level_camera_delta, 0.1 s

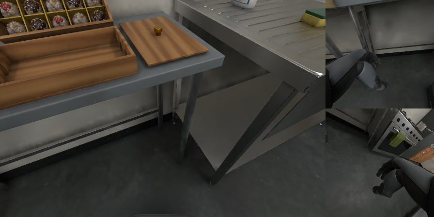R 762 377 153, -1 100 0, 98 1 -19, 32, tips 17 23 124, 26 71 124, 6 71 125, -13 40 66. L -601 431 -265, 37 88 31, 66 -2 -75, 56, tips 16 -10 124, 27 -83 125, 6 -83 124, -13 -40 67. Base. Head 0 49. Camera 1089, 0 75 66, 100 0 0

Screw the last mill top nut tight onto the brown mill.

R500504500500500500501t500499500i500500500m500500500r500499500 L500504500500500500499t500501500i500500500m500500500r500500500 B500500500
